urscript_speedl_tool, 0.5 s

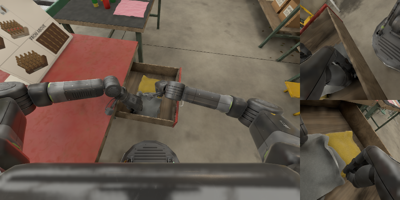R 53 590 341, 0 100 0, -31 0 95, 0, tips 12 43 122, 22 49 125, 3 51 126, -13 51 122, -27 53 109. L -91 610 245, -15 99 3, -97 -16 18, 0, tips 11 -43 124, 22 -48 125, 5 -53 125, -13 -47 122, -27 -48 109. Base. Head 0 57. Camera 1309, 0 89 46, 100 0 0

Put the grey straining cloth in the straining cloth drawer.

speedl(in_tool([0.000, -0.019, 0.018, -0.14, -0.01, 0.12]), a=5) # right
rq_move(184) # right
set_thumb([-0.001, -0.042, 0.003]) # right
set_index([0.001, 0.037, 0.002]) # right
set_middle([-0.001, 0.036, 0.001]) # right
set_ring([0.000, 0.027, 0.000]) # right
set_little([-0.001, 0.029, 0.001]) # right
speedl(in_tool([0.000, 0.000, 0.000, 0.00, 0.00, 0.00]), a=5) # left
rq_move(255) # left
set_thumb([0.000, 0.000, 0.000]) # left
set_index([0.000, 0.000, 0.000]) # left
set_middle([0.000, 0.000, 0.000]) # left
set_ring([0.000, 0.000, 0.000]) # left
set_little([0.000, 0.000, 0.000]) # left
set_base([0.000, 0.000, 0.000])
set_head([0.00, 0.00])
